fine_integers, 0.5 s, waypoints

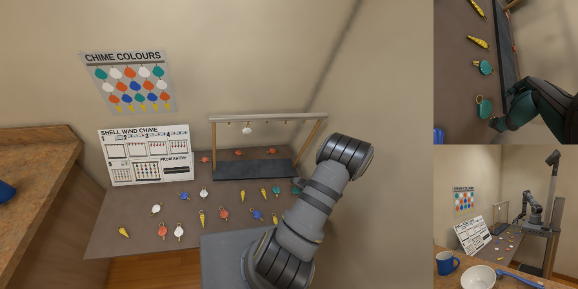R 366 -287 57, 18 -34 -92, 87 49 -1, 33, tips 13 8 104, 13 71 105, 5 36 62. Base. Head -7 49. Camera 17 149 818, 66 -8 -75, -12 -99 0
36609,-28726,5659,14138,24057,-2889,3302,1251,788,10418,1252,7060,10539,519,3639,6234,0,0,0,-1176,8485

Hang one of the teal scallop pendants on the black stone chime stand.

36950,-29436,1199,14265,23972,-2776,3316,1255,779,10418,1249,7097,10532,514,3648,6306,0,1,0,-1184,8483
